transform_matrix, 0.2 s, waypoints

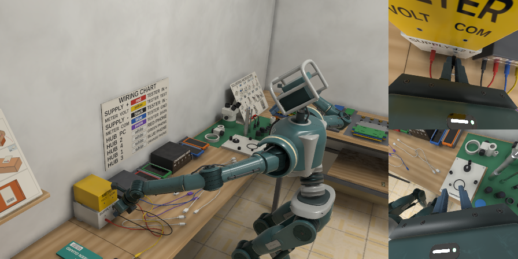R 292 -390 259, 54 39 -74, 59 -81 -1, 26. L 579 625 44, 58 -1 -82, -2 -100 0, 10. Base. Camera -373 1605 1087, 46 -78 -43, -85 -53 4
right matrix: 0.605 0.586 0.539 0.292 0.433 -0.810 0.395 -0.390 0.668 -0.005 -0.744 0.259; gripper: 0.026
left matrix: 0.817 -0.016 0.576 0.579 -0.015 -1.000 -0.006 0.625 0.576 -0.004 -0.818 0.044; gripper: 0.010
base: 0.000 0.000 0.000

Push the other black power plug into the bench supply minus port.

right matrix: 0.605 0.586 0.539 0.292 0.434 -0.810 0.395 -0.390 0.668 -0.005 -0.744 0.259
left matrix: 0.776 -0.016 0.630 0.580 -0.015 -1.000 -0.006 0.625 0.630 -0.004 -0.776 0.043; gripper: 0.000
